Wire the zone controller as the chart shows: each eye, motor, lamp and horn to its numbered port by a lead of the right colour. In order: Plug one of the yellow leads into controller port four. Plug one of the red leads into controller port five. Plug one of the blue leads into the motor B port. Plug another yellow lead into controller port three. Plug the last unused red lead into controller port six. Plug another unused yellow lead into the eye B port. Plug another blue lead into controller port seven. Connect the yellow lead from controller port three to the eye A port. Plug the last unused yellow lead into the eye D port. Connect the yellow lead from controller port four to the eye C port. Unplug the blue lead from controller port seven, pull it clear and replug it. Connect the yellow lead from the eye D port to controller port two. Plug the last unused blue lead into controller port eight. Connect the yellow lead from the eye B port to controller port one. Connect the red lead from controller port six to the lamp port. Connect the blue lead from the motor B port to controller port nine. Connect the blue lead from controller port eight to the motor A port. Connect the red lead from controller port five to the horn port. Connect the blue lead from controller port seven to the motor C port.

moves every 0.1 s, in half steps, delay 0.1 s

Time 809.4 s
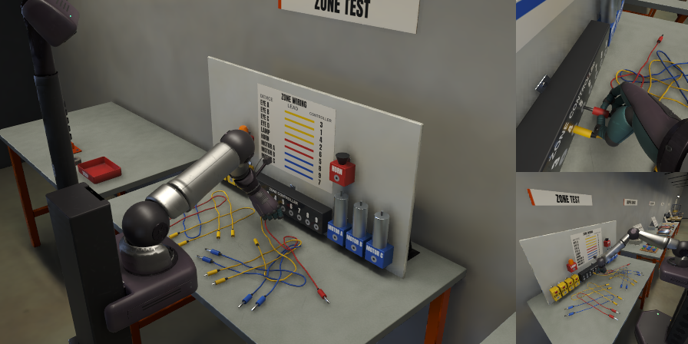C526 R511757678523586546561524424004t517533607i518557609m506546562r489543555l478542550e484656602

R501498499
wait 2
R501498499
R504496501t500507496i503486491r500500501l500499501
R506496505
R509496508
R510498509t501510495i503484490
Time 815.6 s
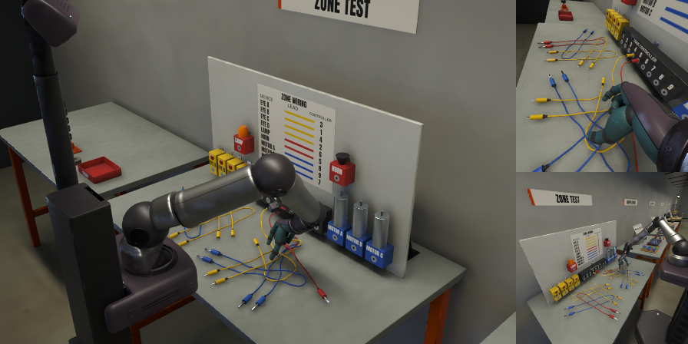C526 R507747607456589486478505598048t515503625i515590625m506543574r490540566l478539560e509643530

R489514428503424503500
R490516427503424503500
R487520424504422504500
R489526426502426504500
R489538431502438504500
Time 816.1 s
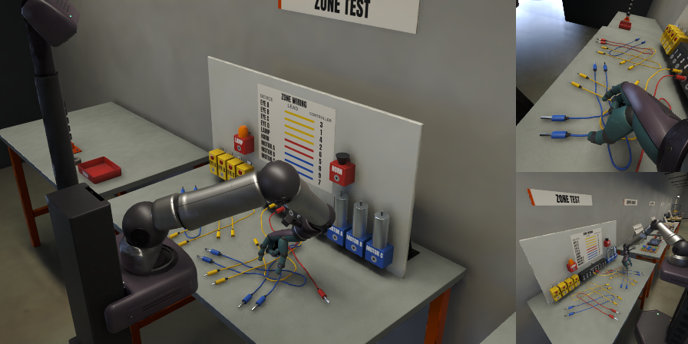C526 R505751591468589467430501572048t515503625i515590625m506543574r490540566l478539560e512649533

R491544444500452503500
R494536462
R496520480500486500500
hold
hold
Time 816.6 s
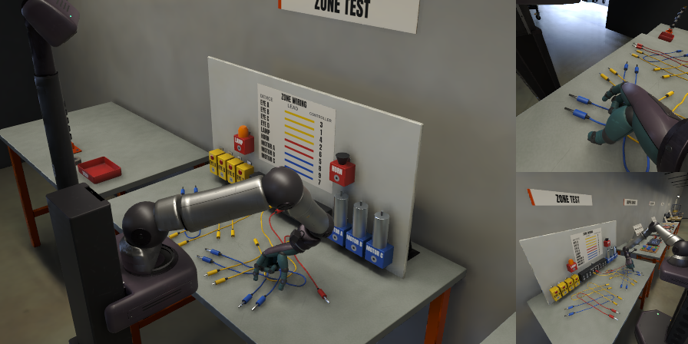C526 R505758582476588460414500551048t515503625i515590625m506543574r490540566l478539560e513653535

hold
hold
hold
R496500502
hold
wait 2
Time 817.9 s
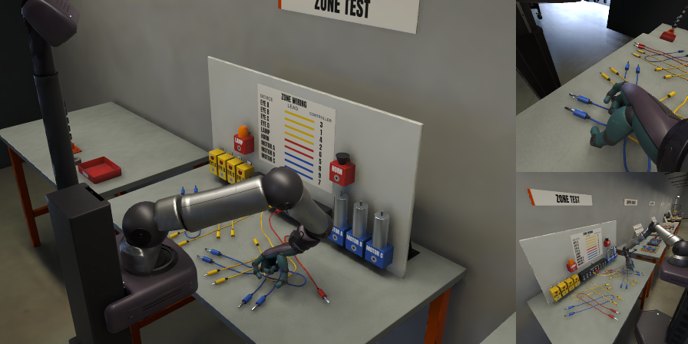C526 R504758582476589460414500551030t517515611i516577608m506543574r490540566l478539560e513653535

Rt501510498i501495500
Rt500504499i500495500
Ri500498500
Rt500499500
Rt500502500
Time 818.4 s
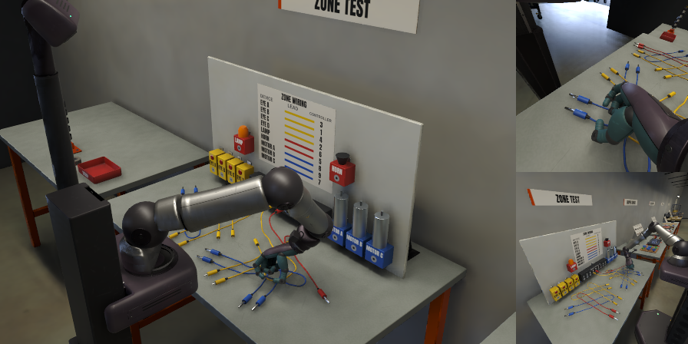C526 R504758582476589460414500551017t516523606i517568608m506543574r490540566l478539560e513653535

Rt501500500i500499499
Rt500503499i501495498m500500499r500500499l500500499
Rt500502500i500499500m500500501r500500501
Rt500504499i500497499m500500499r501500500
Rt500501501i499502501m500500501r500500501l501500500
hold
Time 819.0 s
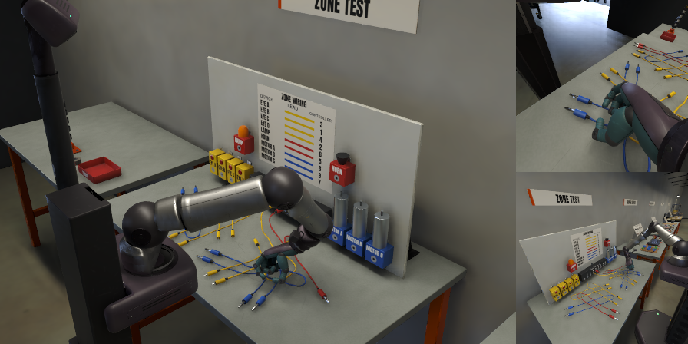C526 R504758582476589460414500551011t517528606i518565607m506543574r490540566l479539559e513653535

hold
R484514475500504500500i500501500
R472528453500508500500
R466544443499510501500
R469550448500508500500
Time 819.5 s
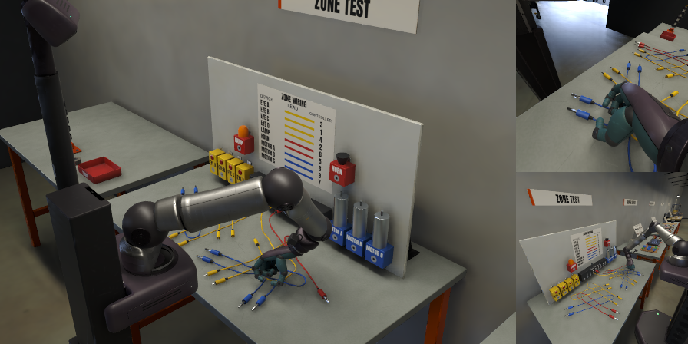C526 R502761578475588460415500553013t517527607i517567608m506543575r490540566l479539559e513654531

R480550466500506500500
R489542482
R494526492
R497514497
Rt500505500i500496501
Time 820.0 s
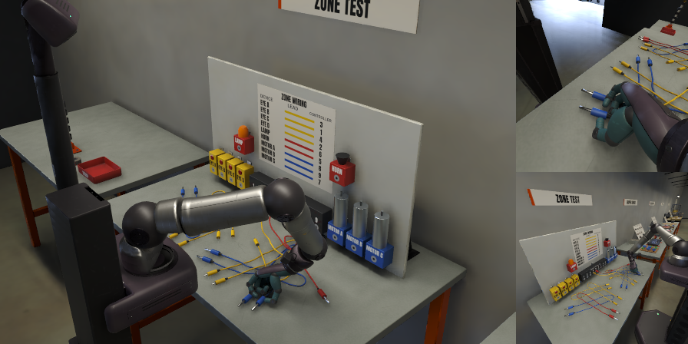C526 R499769573473588461417499556013t517527607i518567607m506543575r490540566l479539559e514658528

Rt501505500
hold
Rt500502500i500496501
hold
Rt500502500i500496501
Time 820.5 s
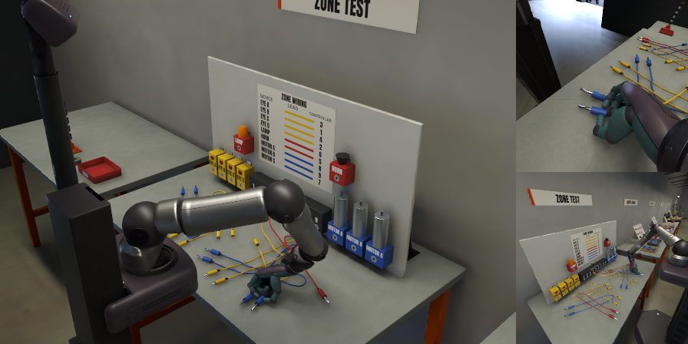C526 R499770573473588462417499556005t517532607i518561608m506543575r490540566l479539559e514658528

Rt500499499i500499499
Rt501504497i501496497m500500498r500500498l500500499
Rt501508495i501492495m500500497r500500497l500500497
Rt501509496m500500497r500500497
Rt501509496i502491496m500500497r500500497l501500497
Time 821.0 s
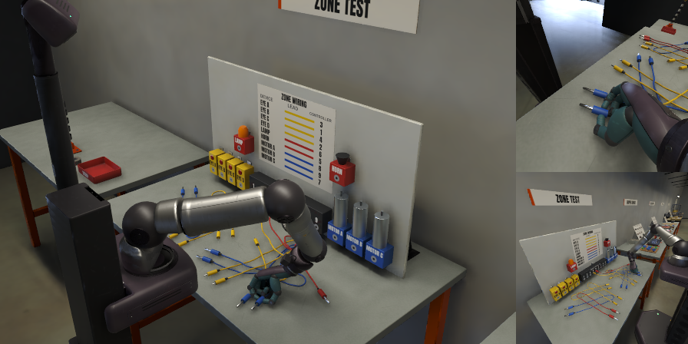C526 R499770572474588461417500556003t518533605i518559607m507543572r490540564l479539557e514658529

Rm500500497r500500497
Rm500500497r500500497l501501498
R499500499m500500497r500500497l500500498
R499502499
Ri501491496m500500497r500501497l500500498
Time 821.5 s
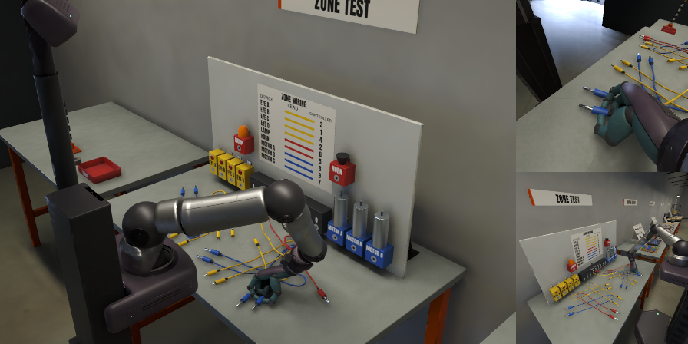C526 R499770572474588461417500556002t518534606i519559607m507543567r490540560l479540554e514658529

hold
Rt501507497i501492496m500500497l500501498
Rm500501498r500501499
Rl500501499
Rm500501499r500501499l500501499
R500488500500502500500t501512494i502488493m500501500r499502500l500501500
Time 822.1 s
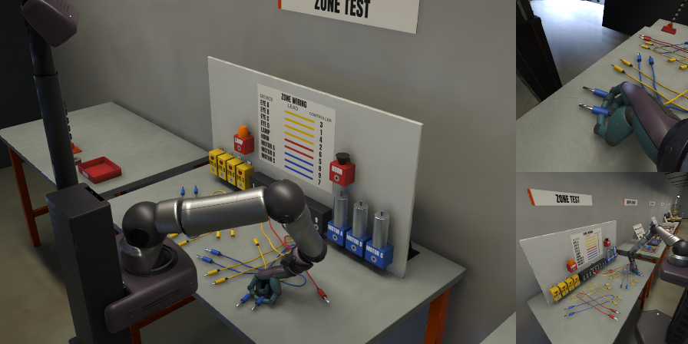C526 R499770572474588461417500556003t518534606i519559607m507544563r490541557l478541551e514658529

R503466500500504500500i502488494r499502499
R513446498500518500500t501509496i501491495
R524432494500540500500
R535432491500560500500
R542434489500572500500
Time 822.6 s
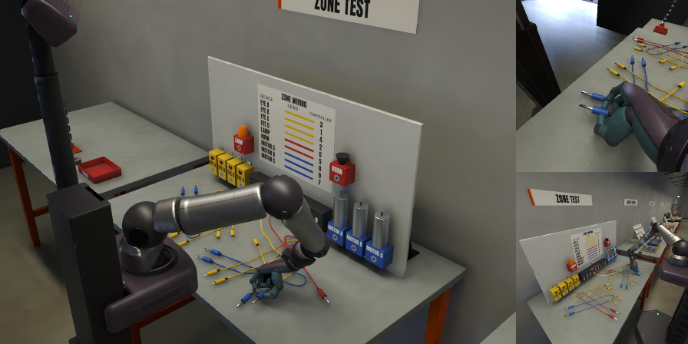C526 R501762572469588465425500566003t518534606i518559607m507545563r489543556l478542551e511651522

R546440490500576500500t501511495i502489494
R548446492500578500500t502512494i503488493
R549452496500578500500t502515493i503486492
R552458501500578500500t503516492i502484491
R551466508500578500500t504518490i501483489
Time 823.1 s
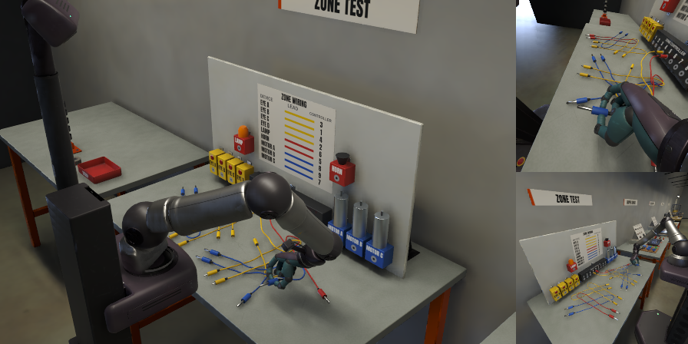C526 R511750572455588486471500596003t516534606i520559607m507545563r489543556l478542551e503642507

R552474514500578500500t504520488i503481487
R551482518500578500500t504521487i504481487
R549486523500578500500
R547490526500578500500
R545494527501576499500
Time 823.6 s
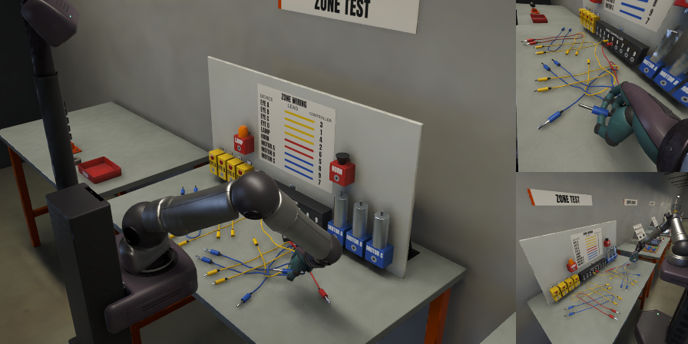C526 R522746576454588512526501597003t517534606i519559607m507545563r489543556l478542551e497637500

R543498530501576499500
R541500532501578499500
R539502532500578500500
R537502533500578500500
R537504533500578500500
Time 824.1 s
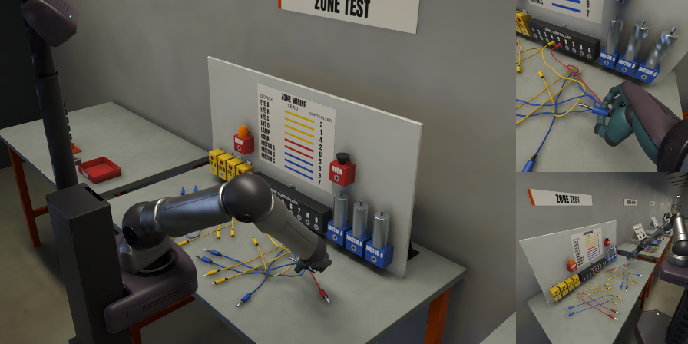C526 R532746584467588535573501568002t518534606i519559607m507545563r489543556l478542551e495638495

R539504535501578499500
R538504536500578497500
R538504536499578499500
R538504539499576499500
R539506540500576500500
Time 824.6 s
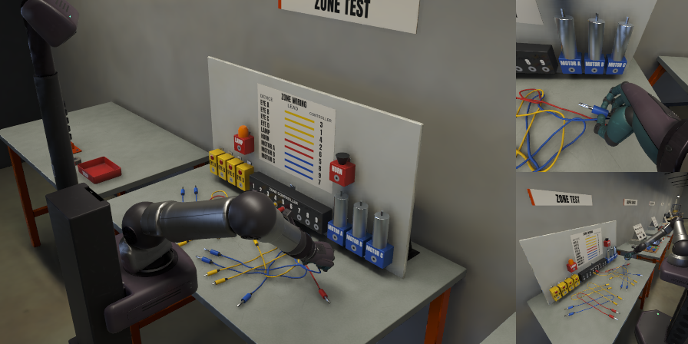C526 R541747592491588547598501519002t518534606i519559607m507545563r489543556l478542551e500649494

R539506543501578499500e558562567
R541508544500578497500e560560586
R542510546499578499500e558556603
R544512547499578499500e555556619
R547516550499578499500
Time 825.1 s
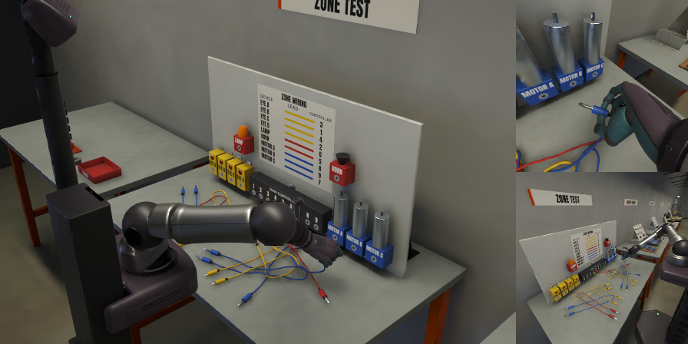C526 R551748600517588545593501464002t518534606i519559607m507545563r489543556l478542551e511661511

R547522553499578499500
R544532550499568499500
R537542543499552499500
R527540530500534497500t504519489i504482487m500500499
Rt503514493i503485491l500500499
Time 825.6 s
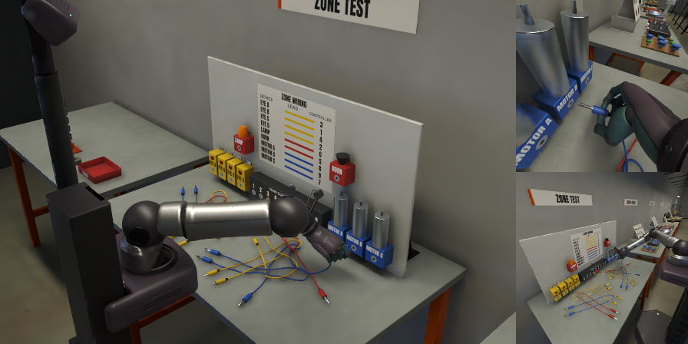C526 R561755610536588532566500425002t518534606i519559607m507545563r489543556l478542551e517672535

R506510505t502510496i502489494m500501498r500501498l500501499
Rt502508497i502491495m500500499r500501499l500500499
R500500500500500500500t502509496
Rm500500501r500500501l501500501
hold
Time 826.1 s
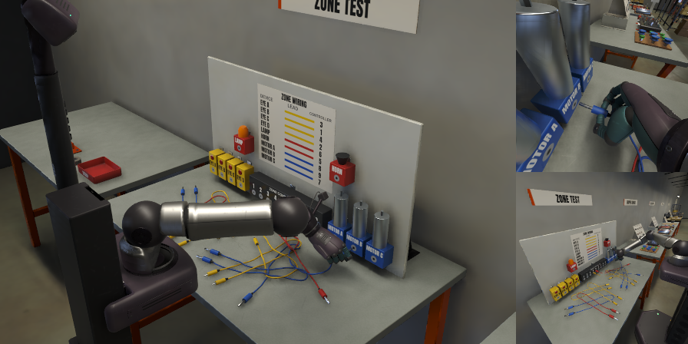C526 R563757611538587530562500422003t519534606i519558607m507545561r490544555l477542550e517674537

hold
hold
R499500501
R499500504499498501500
R500502508
R502502507
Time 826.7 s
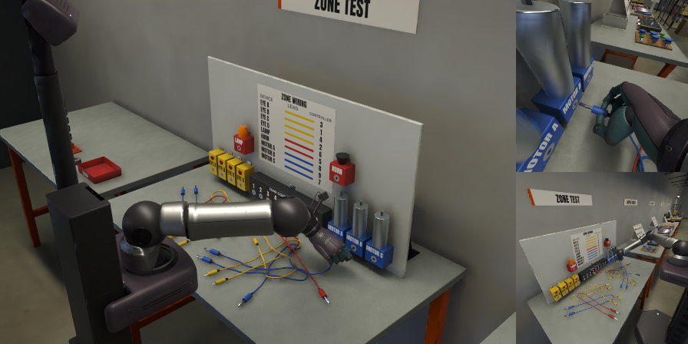C526 R563757611537588530563500422004t519534606i519559607m507546562r490544556l478543551e517674538

R502500507
R503500505e500510506
R506498505
R507498507
R509496505
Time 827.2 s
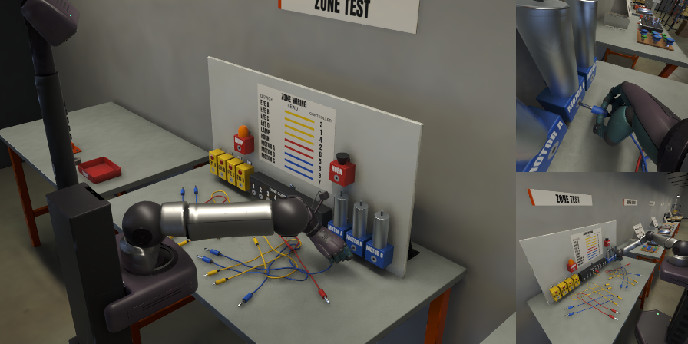C526 R564758613537588529563500422004t519534606i519559607m507546562r490544556l478543551e517675539

R507496504
R506494502
hold
R503496500
hold
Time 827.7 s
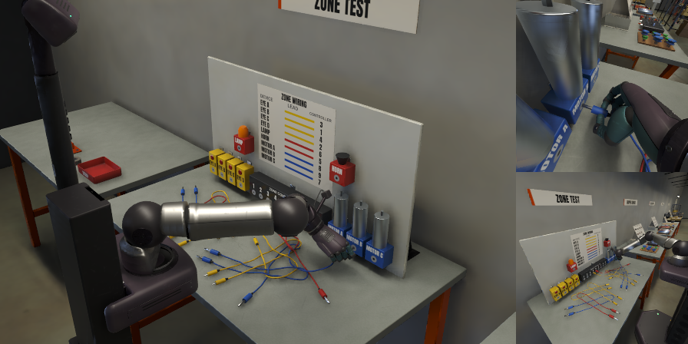C526 R566757614537588530563500422004t519533606i519559607m507546562r490544556l478543551e517675540

Rt500509496l500499500
hold
hold
hold
hold
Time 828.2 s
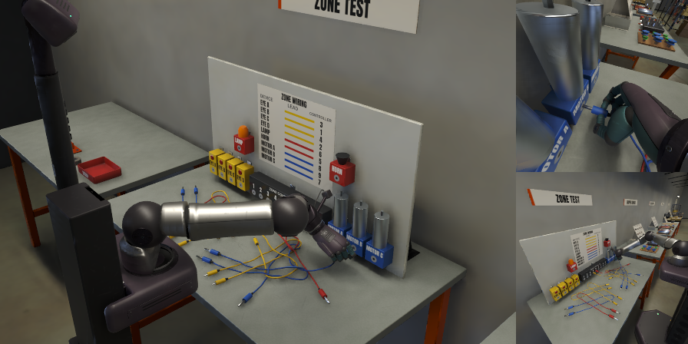C526 R566757614537588530563500422004t518533606i519558607m507546562r490544556l478542551e517675540

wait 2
R500498500
R503498503
R506496505
R507496507
R509498511t502510495i502489493
R511498512t502512494i502487492r500499500
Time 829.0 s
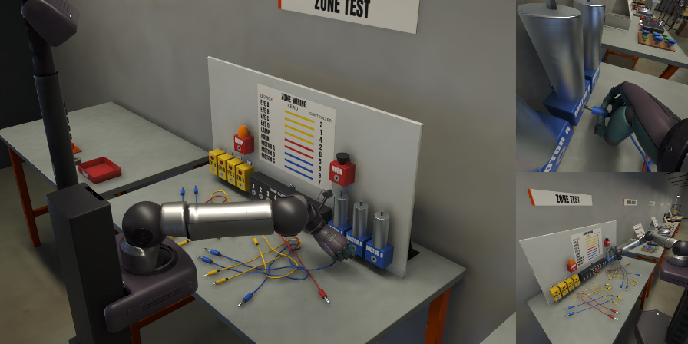C526 R567757614537588529563500422004t518534606i519559607m507546562r490544556l478542551e517675541

R511498515t503515493i503485491
R511498515t502517491i501483488
R511496518t503519490i500481486
R512498516t505521488i504480485
R514498518t505520489
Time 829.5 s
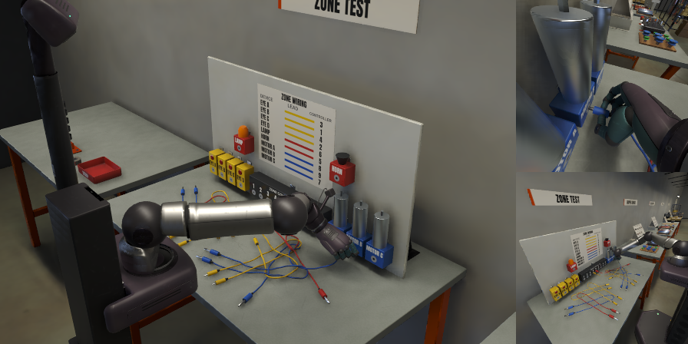C526 R569757616537588529562500422003t516534606i519559607m507546562r490543556l478542551e517676543

R517498517
R515498516
R511498512
R506498511
hold
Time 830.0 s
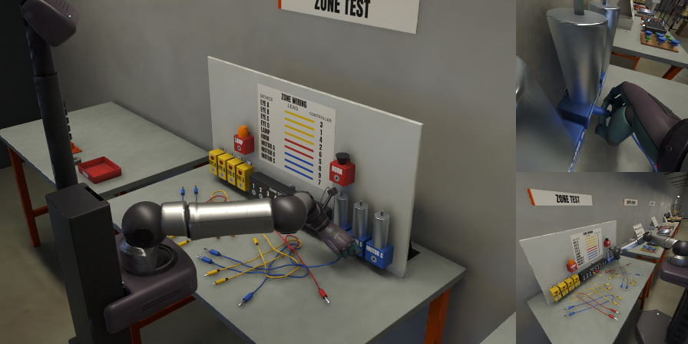C526 R571757618537588529563500422003t516534605i518559607m507546562r490543556l478542551e517676545

hold
hold
R497498503
R493498499t505515493i504484490
R491498498t502505498i501494497
Rt500499500i500501500
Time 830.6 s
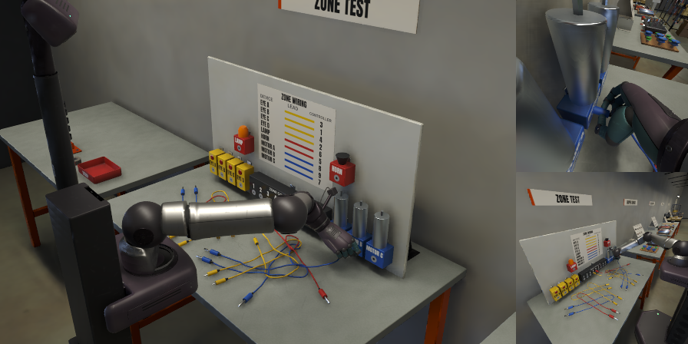C526 R571757618537588530563500422003t516534605i518559607m507546562r490543556l478542551e517676544

R493496499t499497500i499503500
Rt499496501i500502500
R496498499t500498500
hold
Rt500501499
hold
Ri500500499
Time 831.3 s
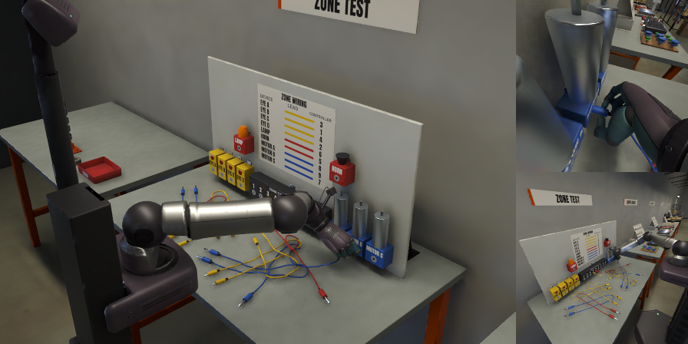C526 R570757618537588530563500422008t516531605i518563608m507546562r490543556l478542551e517676544

R496494496t500497500i499504499m500499502r500499501l500499501
R488480489t501496501i499505499m500498506r500498504
R476462479i499504500m500498507l501498505e500478473
R460448464t501498501m500499507r500499507l501499504e499466456
R448444453i500500501m500500506e497458446
R442446448r500500504l501500502e495458445
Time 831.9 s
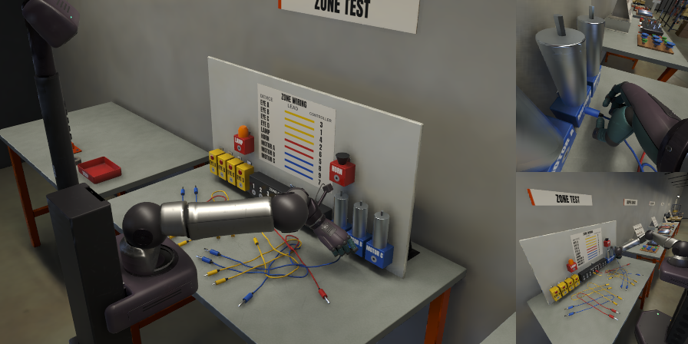C526 R564750613537588530563500422013t517527606i517568607m507543572r490540564l478540555e517670537

R443456452r500500502e494464449
R460474467l500500502
R479486481m500500501r500500501l500500502
hold
Rl500500502
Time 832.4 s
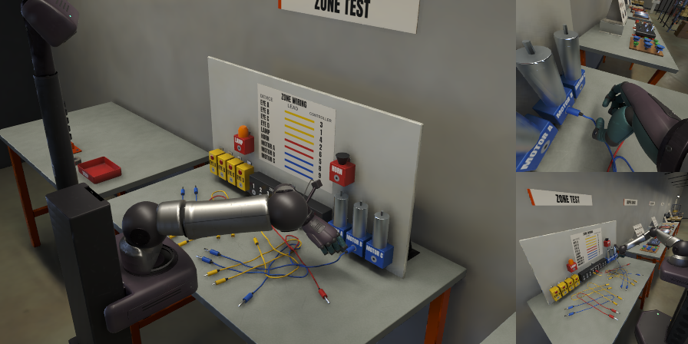C526 R557744607537588530563500422014t517527606i517567608m507543574r490541566l478539558e516666531

hold
hold
Rl501500500 B500502500
B500508500
B500517500
B500527500
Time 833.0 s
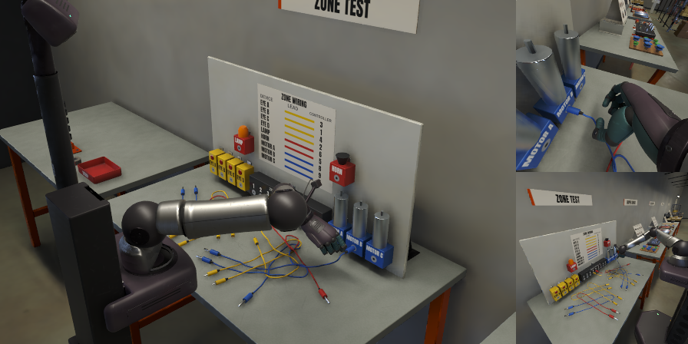C526 R555744609537588530563500422014t517527606i517567608m507543574r490541566l479539559e514666533

B499536500
B499544500
B500550500
B500556500
B499561499
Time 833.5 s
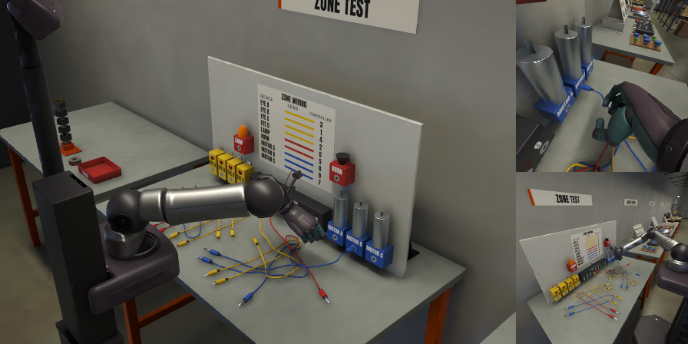C526 R539744628537588530563500422014t517527606i517567608m507543574r490541566l479539559e498666552

B499565499
B500568500
B500570500
B499570500
B499569500
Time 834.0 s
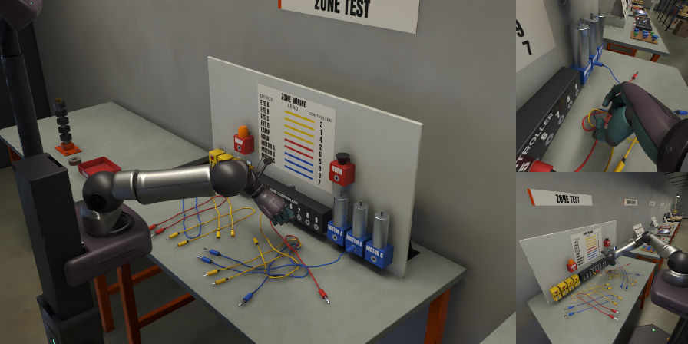C526 R515744655537588530563500422014t517527606i517567608m507543574r490541566l479539559e474666579

B500567500
B500563500
B499559500
B499554500
B500547499
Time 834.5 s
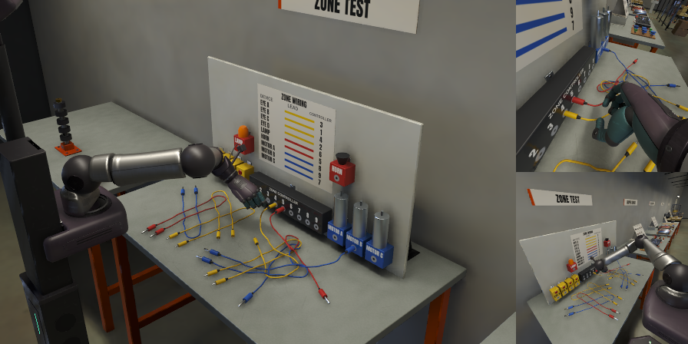C526 R493744681537588529563500422014t517527606i517567608m507543574r490541566l479539559e452666605

B500539499
B500531500
B499523500
B499514500
hold
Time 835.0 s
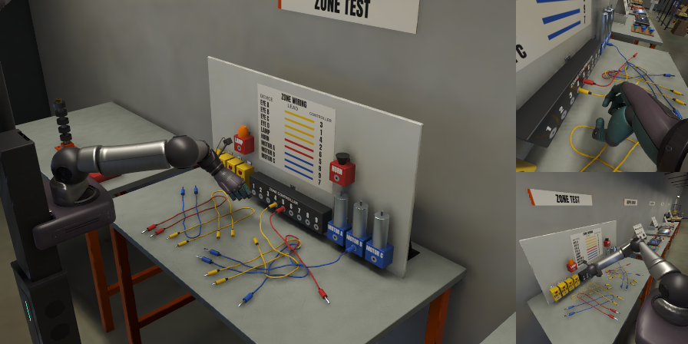C526 R483744692537588529563499422014t517527606i517567608m507543574r490541566l479539559e442666616

hold
R500500494500498500500t500501500i500499500 B500500500
R483502483500490500500t500502499i500498499
R468502469500476500500t501505498i501495498m500500498r500500498l500500498
R467504465500456500500t500501499i500498499m499500500r500499500l500499500
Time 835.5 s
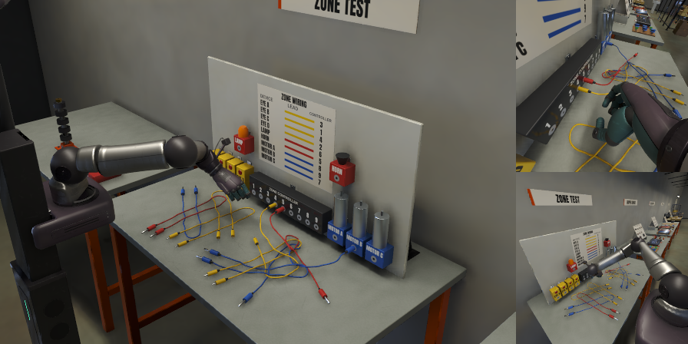C526 R481745691536588531567500425010t517529606i518565607m507543574r490541566l479539559e441664613

R475502467500438500500t500499501i500501501r500500501l500500501e476472404
R482504476500428500500m500500501r500500501l500500501e470474398
R486502480500422500500e464476399
R488502484500420500500
R491500484500420500500
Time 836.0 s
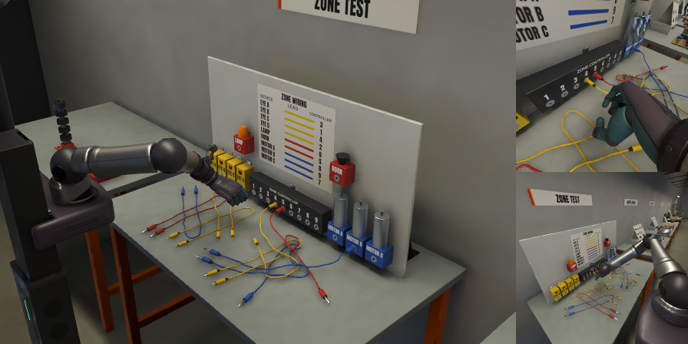C526 R477746686516588544594500466011t517528606i518566608m506543574r490540566l479539560e435659593

R489500485501420499500
R491502484501420499500
R491502486501420499500
R492502488500420500500
R494500489501420501500
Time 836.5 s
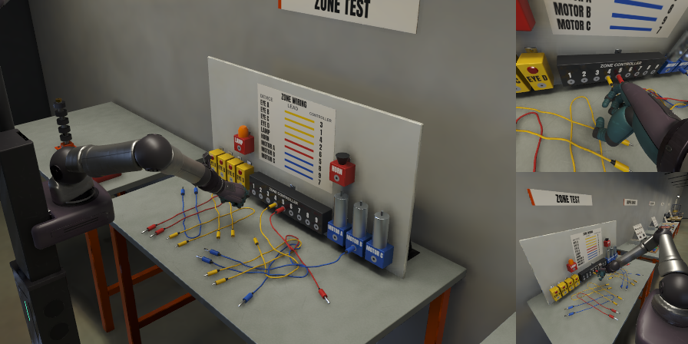C526 R474747683490588546598499522011t517528606i518566608m506543574r490540566l479539560e428649585

R495498490501420501500
R495498490503420500500
R492498491501420499500e513470576
R491500489500420500500e518492570
R490500491500420500500
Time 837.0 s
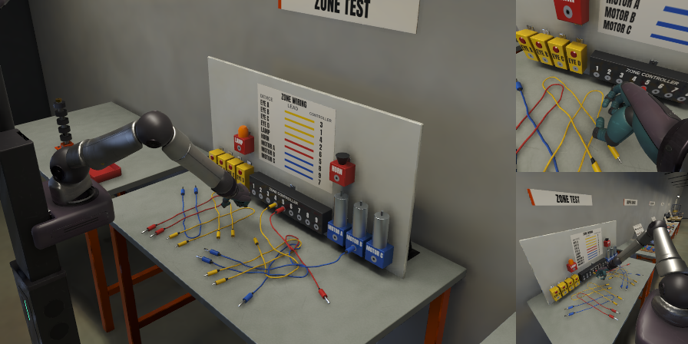C526 R472747681467588534570499572011t517528606i518566608m506543574r490540566l479539560e429639599

R490502491499420501500
R488502492499420501500
R487504494499420501500
R488504495500420500500
R487504494500420500500
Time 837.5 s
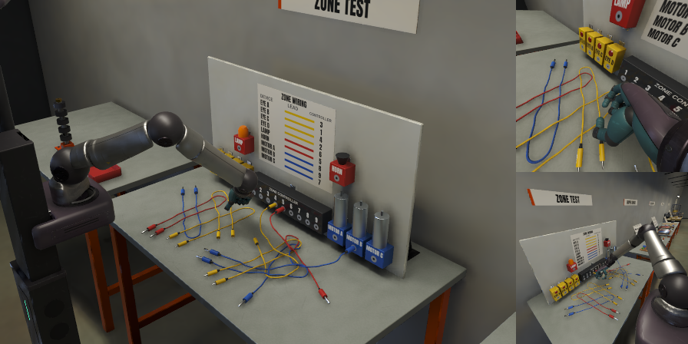C526 R470748679454588510519499598011t517528606i518566608m506543574r490540566l479539560e435646610

R487504494500420500500
R486504495500420500500
R486504495499422501500
R486504495499422501500
R484504494497422500500
